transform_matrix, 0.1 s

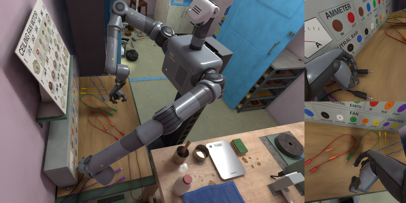R 398 -120 119, -26 49 -84, 61 -59 -53, 18, tips 17 22 107, 26 70 109, 6 44 75, -13 40 67. L 671 163 37, -11 -22 -97, -69 72 -9, 0, tips 17 -34 107, 24 -49 109, 6 -44 68, -13 -41 60. Base. Camera 672 541 951, -42 -53 -74, -87 47 16
right matrix: 0.748 0.612 -0.258 0.398 0.648 -0.587 0.486 -0.120 0.146 -0.530 -0.835 0.119; gripper: 0.018; thumb: 0.017 0.022 0.107; index: 0.026 0.070 0.109; middle: 0.006 0.044 0.075; ring: -0.013 0.040 0.067
left matrix: -0.718 -0.687 -0.110 0.671 -0.656 0.721 -0.222 0.163 0.231 -0.087 -0.969 0.037; gripper: 0.000; thumb: 0.017 -0.034 0.107; index: 0.024 -0.049 0.109; middle: 0.006 -0.044 0.068; ring: -0.013 -0.041 0.060
base: 0.000 0.000 0.000

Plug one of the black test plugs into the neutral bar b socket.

right matrix: 0.748 0.612 -0.258 0.398 0.648 -0.587 0.486 -0.119 0.146 -0.530 -0.835 0.119
left matrix: -0.718 -0.687 -0.111 0.671 -0.656 0.722 -0.222 0.163 0.232 -0.087 -0.969 0.037; thumb: 0.018 -0.039 0.105; index: 0.024 -0.045 0.106; middle: 0.006 -0.044 0.066; ring: -0.013 -0.041 0.059
